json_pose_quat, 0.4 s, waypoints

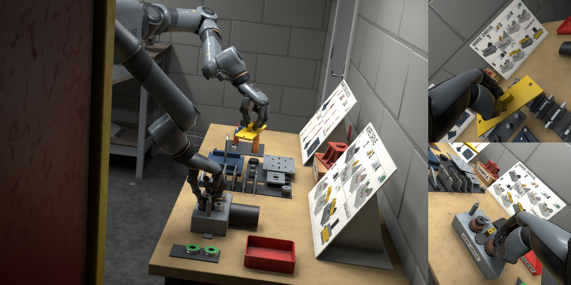R 497 -195 939, 10 6 -99, 80 59 11, 16, tips 16 31 123, 25 64 125, 6 64 124, -13 42 57. L 505 191 1045, 0 0 -100, -100 5 -1, 7, tips 17 -34 123, 24 -58 125, 6 -57 124, -14 -43 56. Base. Camera 929 -1528 1534, -29 91 -30, 94 33 10
{"right": {"position": [0.497, -0.195, 0.939], "rotation": [0.029, 0.453, 0.890, 0.049], "gripper": 0.016, "thumb": [0.016, 0.031, 0.123], "index": [0.025, 0.064, 0.125], "middle": [0.006, 0.064, 0.124], "ring": [-0.013, 0.042, 0.057]}, "left": {"position": [0.505, 0.191, 1.045], "rotation": [0.000, -0.690, 0.724, -0.003], "gripper": 0.007, "thumb": [0.017, -0.034, 0.123], "index": [0.024, -0.058, 0.125], "middle": [0.006, -0.057, 0.124], "ring": [-0.014, -0.043, 0.056]}, "base": [0.000, 0.000, 0.000]}

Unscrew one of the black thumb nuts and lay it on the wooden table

{"right": {"position": [0.498, -0.197, 0.942], "rotation": [0.007, 0.132, 0.990, 0.057], "gripper": 0.002, "thumb": [0.020, 0.055, 0.114], "index": [0.024, 0.050, 0.120], "middle": [0.006, 0.053, 0.119]}, "left": {"position": [0.506, 0.192, 1.045], "gripper": 0.000, "thumb": [0.022, -0.072, 0.103], "index": [0.022, -0.032, 0.112], "middle": [0.006, -0.038, 0.113], "ring": [-0.013, -0.043, 0.056]}}
